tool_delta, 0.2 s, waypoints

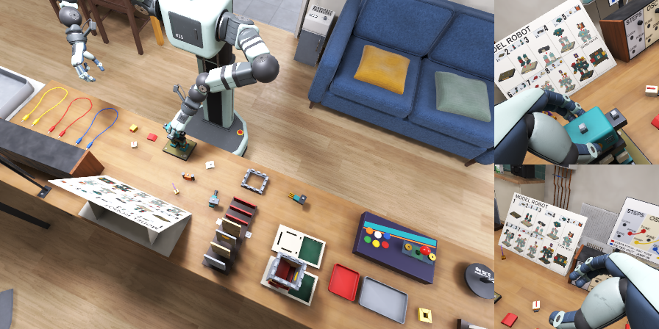R -527 835 789, 53 82 -22, -40 1 -92, 45, tips 13 10 104, 20 68 105, 5 68 105, -8 34 55. L -244 988 652, -34 93 15, 39 -1 92, 34, tips 13 -15 105, 21 -61 105, 5 -63 104, -8 -36 47. Base. Camera 1154, 5 89 45, 100 -6 0

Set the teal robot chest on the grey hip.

R500499500500500500501t500500500m500500500r500500500 L500500500500500500485t505475493i497519495m500507498r500501501 B500500500
